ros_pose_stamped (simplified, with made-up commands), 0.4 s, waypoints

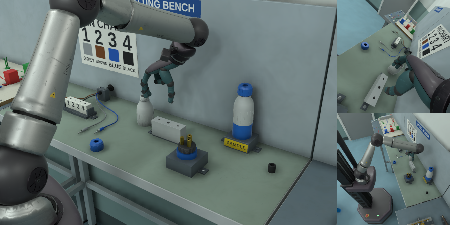R 540 228 140, 0 1 -100, -35 94 1, 69, tips 15 5 124, 24 89 125, 7 89 125, -10 40 66, -21 39 59. Base. Camera -33 -617 604, 52 72 -45, 80 -59 -3
pose: {position: {x: 0.5399, y: 0.2284, z: 0.1397}, orientation: {x: 0.178, y: -0.984, z: -0.003, w: 0.000}}
gripper: {position: 0.0694}
thumb: {thumb_x: 0.0149, thumb_y: 0.0046, thumb_z: 0.1244}
index: {index_x: 0.0237, index_y: 0.0891, index_z: 0.1254}
middle: {middle_x: 0.0067, middle_y: 0.0890, middle_z: 0.1254}
ring: {ring_x: -0.0097, ring_y: 0.0399, ring_z: 0.0659}
little: {little_x: -0.0214, little_y: 0.0391, little_z: 0.0594}
base: {forward: 0.0000, left: 0.0000, turn_left: 0.000}

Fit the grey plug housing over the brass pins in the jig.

pose: {position: {x: 0.5532, y: 0.3331, z: 0.1333}, orientation: {x: 0.269, y: -0.963, z: 0.000, w: 0.003}}
gripper: {position: 0.0692}
thumb: {thumb_x: 0.0149, thumb_y: 0.0047, thumb_z: 0.1244}
index: {index_x: 0.0236, index_y: 0.0893, index_z: 0.1253}
middle: {middle_x: 0.0066, middle_y: 0.0892, middle_z: 0.1254}
ring: {ring_x: -0.0097, ring_y: 0.0398, ring_z: 0.0659}
little: {little_x: -0.0213, little_y: 0.0392, little_z: 0.0594}
